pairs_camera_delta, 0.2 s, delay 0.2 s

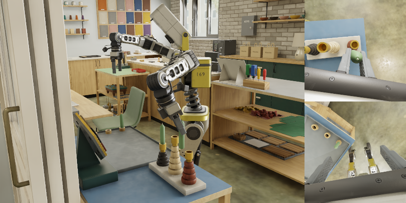R -224 -199 1896, 3 97 23, 19 -23 95, 110. L 108 106 1097, 44 85 29, 21 22 -95, 20. Base. Camera 1417, -3 -97 -23

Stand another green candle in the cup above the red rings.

R: position x=+0 y=+0 z=+0 | L: position x=+28 y=+8 z=+6 rotation rx=+0.3 ry=+0.3 rz=+0.2 grip=-6 | base forward=+0 left=+0 turn_left=+0.0
